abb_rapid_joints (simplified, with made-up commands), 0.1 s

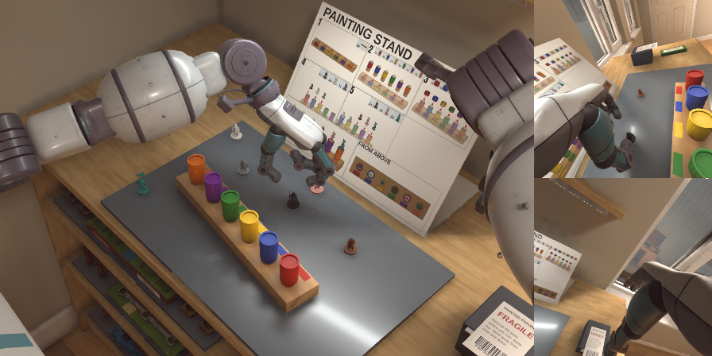R joints 105 55 -92 115 54 -74 72, 705 -207 400, 12 1 -99, 99 -10 12, 119, tips 21 -14 152, 30 130 154, 6 130 155. L joints 42 33 -27 82 73 -75 -34, 706 212 67, -15 -13 -98, -58 81 -2, 30, tips 24 -22 138, 25 -89 136, 9 -55 93. Torso joints 560. Camera 55 -473 997, 46 55 -70, 76 -64 0
T_ROB_R: MoveAbsJ [105.5,55.1,-91.5,115.4,54.4,-74.4,71.7], v10, fine, tool0;
T_ROB_R: g_MoveTo 119.0;
T_ROB_R: Set_thumb [21.3,-13.6,151.9];
T_ROB_R: Set_index [29.9,129.6,153.6];
T_ROB_R: Set_middle [5.8,130.3,154.5];
T_ROB_L: MoveAbsJ [41.9,32.8,-26.7,81.5,72.5,-75.2,-34.5], v10, fine, tool0;
T_ROB_L: g_MoveTo 29.7;
T_ROB_L: Set_thumb [24.0,-21.9,138.0];
T_ROB_L: Set_index [24.7,-89.4,135.7];
T_ROB_L: Set_middle [8.5,-54.6,93.3];
Set_torso [560.4];

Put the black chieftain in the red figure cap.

T_ROB_R: MoveAbsJ [105.5,55.1,-91.5,115.5,54.4,-74.4,71.8], v10, fine, tool0;
T_ROB_R: Set_thumb [21.2,-13.5,151.9];
T_ROB_R: Set_index [30.0,129.5,153.6];
T_ROB_R: Set_middle [5.7,130.2,154.5];
T_ROB_L: MoveAbsJ [42.8,32.0,-27.5,78.8,75.7,-77.6,-41.6], v150, fine, tool0;
T_ROB_L: g_MoveTo 24.3;
T_ROB_L: Set_thumb [24.3,-26.6,133.4];
T_ROB_L: Set_index [24.7,-86.4,134.7];
T_ROB_L: Set_middle [8.6,-54.6,93.4];
